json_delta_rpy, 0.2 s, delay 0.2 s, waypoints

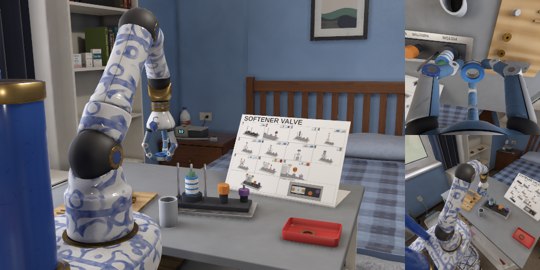R 542 126 182, 0 0 -100, 24 97 0, 38, tips 0 -26 146, 23 14 146, -24 14 146. Base. Camera -644 -573 510, 89 42 -19, 42 -91 -2

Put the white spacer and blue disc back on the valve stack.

{"arm": {"position": {"x": 43.3, "y": -71.4, "z": -4.6}, "rotation": {"roll": -0.2, "pitch": 0.0, "yaw": -3.7}, "grip": 0.17, "thumb": {"thumb_x": 0.0, "thumb_y": 7.7, "thumb_z": -2.8}, "index": {"index_x": -10.4, "index_y": -6.0, "index_z": -4.3}, "middle": {"middle_x": 10.5, "middle_y": -6.1, "middle_z": -4.2}}, "base": {"forward": 0.3, "left": 0.2, "turn_left": 0.0}}
